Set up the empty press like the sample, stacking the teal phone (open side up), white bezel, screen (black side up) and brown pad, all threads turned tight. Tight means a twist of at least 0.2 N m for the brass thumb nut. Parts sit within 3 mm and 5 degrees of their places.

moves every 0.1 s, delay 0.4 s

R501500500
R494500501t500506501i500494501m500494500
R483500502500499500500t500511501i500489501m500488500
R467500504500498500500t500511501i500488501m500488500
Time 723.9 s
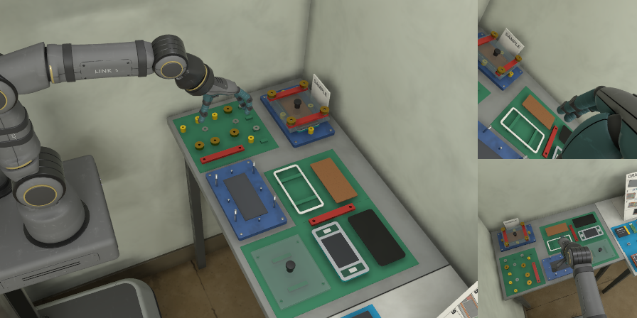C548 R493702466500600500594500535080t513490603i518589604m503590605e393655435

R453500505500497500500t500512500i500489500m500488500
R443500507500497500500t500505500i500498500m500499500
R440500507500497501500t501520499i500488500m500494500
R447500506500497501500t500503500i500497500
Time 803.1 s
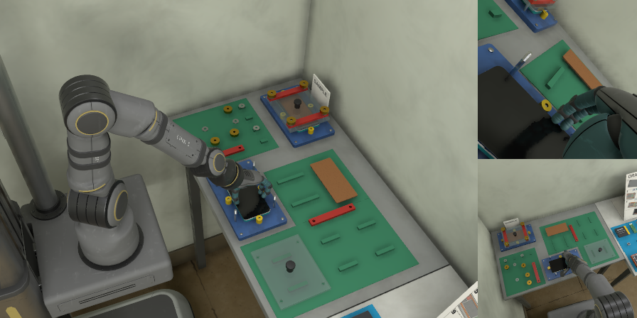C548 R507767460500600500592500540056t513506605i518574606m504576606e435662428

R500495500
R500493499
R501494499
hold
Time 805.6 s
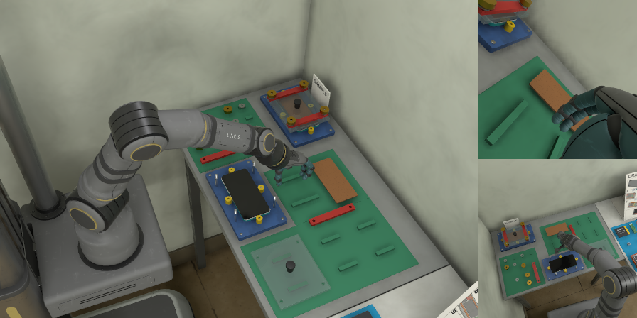C548 R536761471499600500591501541053t513506605i518572605m504573605e460671420

R518498506501499499500
hold
R501499500
hold
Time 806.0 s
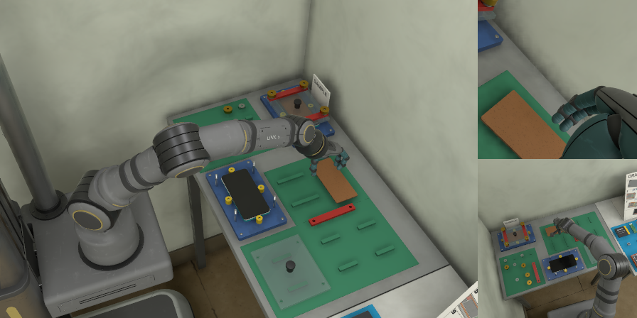C548 R557760478499600499591501541054t513506605i518573605m504573605e476684421

hold
hold
hold
hold
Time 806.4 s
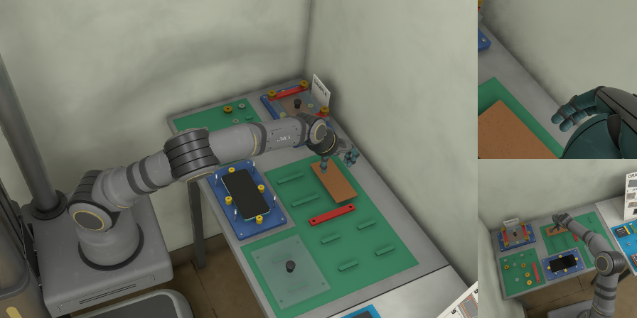C548 R561760480500600500591500542054t513506605i518572606m504573605e479687422

hold
R499506500
R499514500500501500500
R500523500
R500526499e507510502
R500524500e507510501
R500518499e505507501
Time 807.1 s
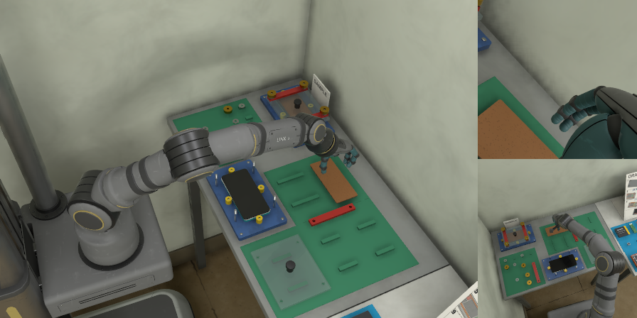C548 R561761480500600500591500542054t513506605i518572606m504573605e479687422

R500510500
hold
Ri500501500
Rt500505500i500498500m500498500
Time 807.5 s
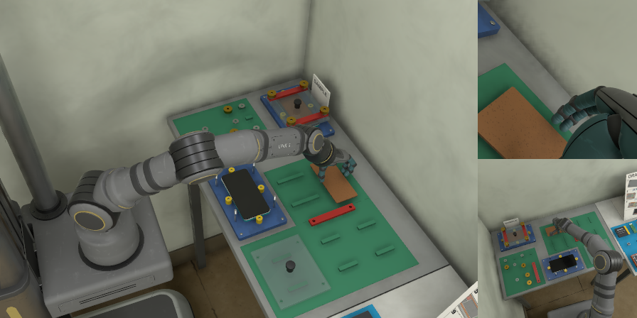C548 R561770479500600500591500541054t513506605i518572606m504573605e481690423

Rt500506500i500497500m500497500
hold
Rt500507500i500496500m500496500
Rt500508500i500495500m500496500
Rt500509499i500494499m500495499
R500502499t501509499i500494500m500494500
Rt501510498i500494499
